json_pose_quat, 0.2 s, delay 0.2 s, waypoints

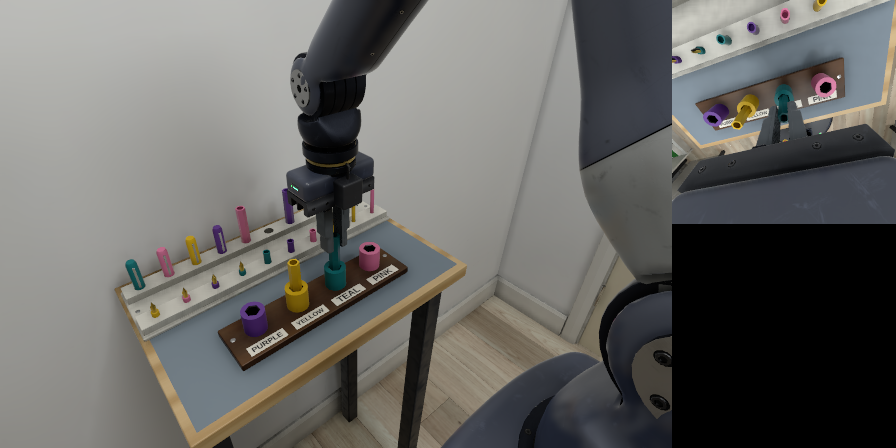R 463 -22 78, 0 0 -100, 0 -100 0, 14. Base. Camera 81 258 434, 66 -49 -57, -61 -79 -3
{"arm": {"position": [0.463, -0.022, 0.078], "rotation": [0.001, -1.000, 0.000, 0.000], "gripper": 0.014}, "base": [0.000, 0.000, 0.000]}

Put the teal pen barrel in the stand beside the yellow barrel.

{"arm": {"position": [0.463, -0.023, 0.057], "rotation": [0.000, -1.000, 0.000, 0.000], "gripper": 0.000}, "base": [0.000, 0.001, -0.001]}
